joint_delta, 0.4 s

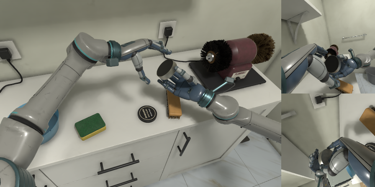R joints 48 37 117 111 138 -12 -106, 557 89 212, 16 73 66, 78 32 -54, 34, tips 17 15 122, 22 89 123, 5 40 109, -15 85 121, -29 102 98. L joints 105 66 82 92 144 62 124, 551 138 234, -14 -68 -72, -60 64 -48, 93, tips 15 10 122, 21 -104 119, 4 -105 123, -13 -106 119, -29 -101 99. Torso joints 697. Camera 114 260 610, 65 -11 -75, -12 -99 5

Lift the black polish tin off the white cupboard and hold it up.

R471537532526474525517485t498534489i499488501m500501500r503481498l500500500 L556506436554341484556500t500500500i500500500m500500500r500500500l500500500
